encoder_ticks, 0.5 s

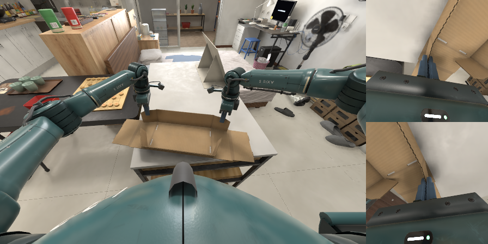R joints 94 33 -110 81 -79 77 -25, 514 -191 76, -9 1 -100, 93 -35 -9, 2. L joints 72 24 -70 62 -108 98 -49, 567 183 73, -9 2 -100, -99 -11 9, 2. Torso joints 361. Base. Head 0 48. Camera 107 0 507, 67 0 -74, 0 -100 0
3116,2429,798,2964,1145,2919,1766,2,2865,2317,1252,2754,814,3158,1494,2,361,0,0,2048,2048,2593

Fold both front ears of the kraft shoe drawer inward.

3149,2408,761,3041,1165,2890,2501,0,2812,2332,1304,2884,786,3206,2239,0,359,0,0,2048,2048,2593
